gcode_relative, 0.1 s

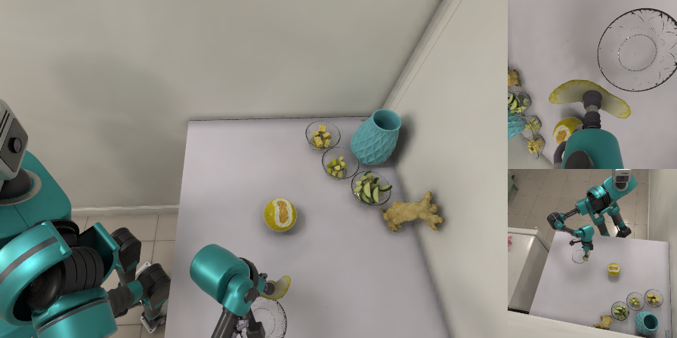R 316 -455 102, 32 -39 -87, -90 17 -40, 0. Camera 233 -491 737, 37 35 -86, 69 -73 0

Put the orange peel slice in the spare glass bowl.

G91 G1 X-14.4 Y-10.6 Z-0.9 A-0.9 B-0.2 C-1.4 S0.0
